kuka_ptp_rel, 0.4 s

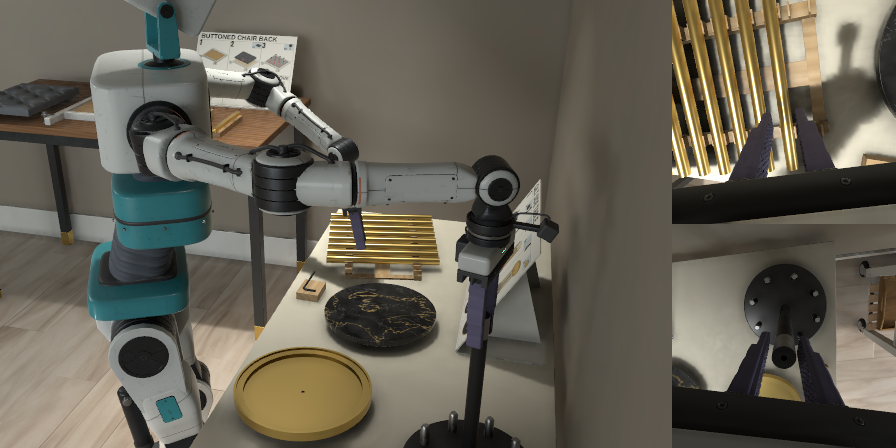R joints 98 61 -100 51 -85 89 -147, 514 -568 288, 1 1 -100, -68 -73 -1, 36. L joints 75 34 -104 87 65 -65 46, 529 192 83, 20 6 -98, -27 -96 -11, 29. Torso joints 401. Base. Camera 62 -1467 930, 21 88 -42, 97 -23 0

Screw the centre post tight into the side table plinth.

R: PTP_REL {A1 -0.21, A2 0.23, A3 0.58, A4 0.47, A5 -0.47, A6 0.06, A7 -12.17}
R: GRIP(0.0)
